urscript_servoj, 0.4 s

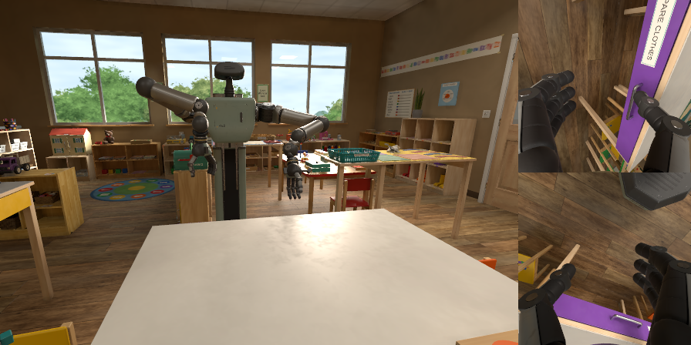R joints 116 35 -118 117 -70 12 49, 466 -172 884, -1 -2 -100, -51 86 -1, 79, tips 0 -49 145, 23 48 147, 0 48 147, -23 48 147. L joints 69 61 -86 114 -52 -40 -53, 587 276 791, 58 -1 -82, 82 -1 58, 79, tips 0 49 145, 23 -48 147, 0 -48 147, -23 -48 147. Torso joints 655. Base. Camera 1694 -117 1167, -96 18 -23, 18 98 0
servoj([2.0160, 0.6119, -2.0651, 2.0481, -1.2206, 0.2179, 0.8500]) # right
rq_move(95) # right
set_thumb([0.000, -0.049, 0.145]) # right
set_index([0.023, 0.048, 0.147]) # right
set_middle([0.000, 0.048, 0.147]) # right
set_ring([-0.023, 0.048, 0.147]) # right
servoj([1.2044, 1.0622, -1.5046, 1.9930, -0.9049, -0.7061, -0.9203]) # left
rq_move(95) # left
set_thumb([0.000, 0.049, 0.145]) # left
set_index([0.023, -0.048, 0.147]) # left
set_middle([0.000, -0.048, 0.147]) # left
set_ring([-0.023, -0.048, 0.147]) # left
set_torso([0.655])
set_base([0.000, 0.000, 0.0000])

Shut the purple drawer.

halt
